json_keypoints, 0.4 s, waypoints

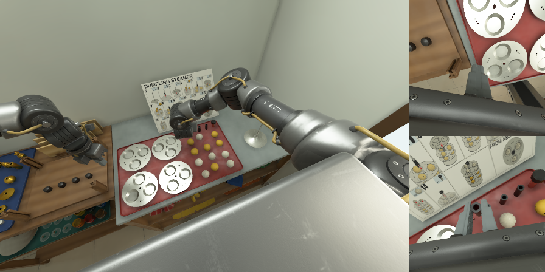R 648 -139 113, 69 -25 -69, -34 -94 0, 16. L 522 267 187, -1 0 -100, -50 -87 0, 0. Base. Head -22 54. Camera 118 -28 746, 54 -22 -81, -37 -93 0
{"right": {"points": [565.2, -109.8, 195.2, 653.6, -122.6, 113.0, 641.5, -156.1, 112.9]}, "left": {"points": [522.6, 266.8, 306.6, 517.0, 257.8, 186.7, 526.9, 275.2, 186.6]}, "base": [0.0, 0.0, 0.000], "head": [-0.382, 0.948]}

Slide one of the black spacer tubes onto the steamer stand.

{"right": {"points": [508.6, -233.3, 251.7, 596.7, -245.8, 169.8, 587.7, -273.7, 169.6]}, "left": {"points": [522.7, 267.4, 306.5, 516.9, 258.2, 186.5, 527.1, 276.0, 186.4]}, "base": [-0.2, 0.0, 0.000], "head": [-0.383, 0.948]}
